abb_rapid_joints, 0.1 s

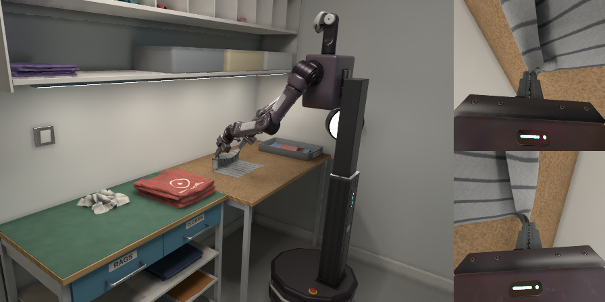R joints 67 16 -116 57 -25 -26 29, 650 -113 905, 57 0 -82, 81 17 56, 2. L joints 25 15 -36 62 -8 -45 -71, 651 155 906, 57 0 -82, -74 42 -52, 2. Torso joints 943. Base. Camera -599 1765 1517, 57 -78 -28, -80 -60 3
T_ROB_R: MoveAbsJ [67.5,15.8,-116.1,57.1,-24.9,-26.2,28.7], vmax, fine, tool0;
T_ROB_R: g_MoveTo 1.7;
T_ROB_L: MoveAbsJ [25.3,14.7,-36.0,61.5,-8.3,-44.5,-71.0], vmax, fine, tool0;
T_ROB_L: g_MoveTo 1.7;
Set_torso [942.7];
Set_base [0.0,0.0,0.0];

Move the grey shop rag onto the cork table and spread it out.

T_ROB_R: MoveAbsJ [67.5,17.4,-114.8,59.9,-28.5,-25.8,29.6], vmax, fine, tool0;
T_ROB_R: g_MoveTo 0.0;
T_ROB_L: MoveAbsJ [23.0,15.6,-33.9,64.6,-12.0,-48.0,-69.8], vmax, fine, tool0;
T_ROB_L: g_MoveTo 1.9;
